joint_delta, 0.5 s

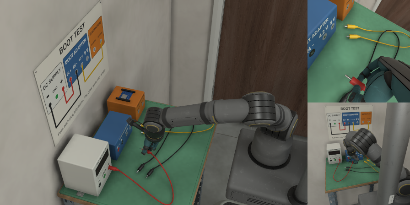R joints -75 41 -63 101 25 59 117, 472 159 43, 30 37 -88, -22 -87 -44, 1, tips 14 30 89, 15 48 91, 5 38 52. Torso joints 482. Base. Camera 159 953 1061, 25 -70 -67, -95 -32 -1

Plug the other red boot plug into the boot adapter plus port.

R604515578441538448366499t504520488i505481486m500500500
